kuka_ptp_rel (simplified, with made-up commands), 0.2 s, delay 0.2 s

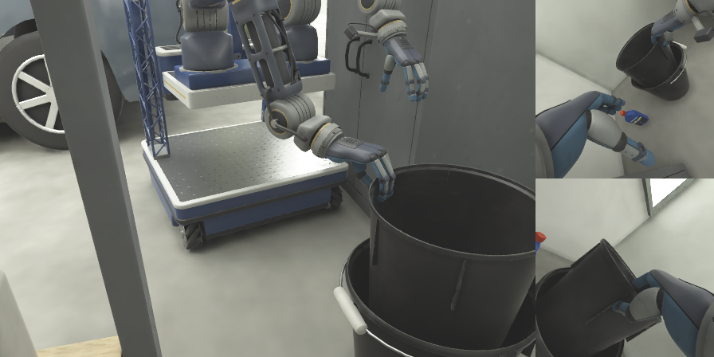R joints 11 65 15 102 -29 -48 -6, 819 -33 395, 45 23 -86, 78 38 50, 0, tips 13 34 103, 17 46 105, 5 43 104, -10 45 102. L joints 20 26 13 139 -2 -20 -9, 615 170 503, 0 0 -100, -100 0 0, 81, tips 13 10 103, 18 -89 104, 3 -89 105, -11 -90 102. Torso joints 138. Camera 1273 -461 711, -82 38 -43, 43 90 -2

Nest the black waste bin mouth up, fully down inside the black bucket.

R: PTP_REL {A1 -0.45, A2 4.40, A3 -0.44, A4 -3.40, A5 -0.48, A6 -0.97, A7 -0.34}
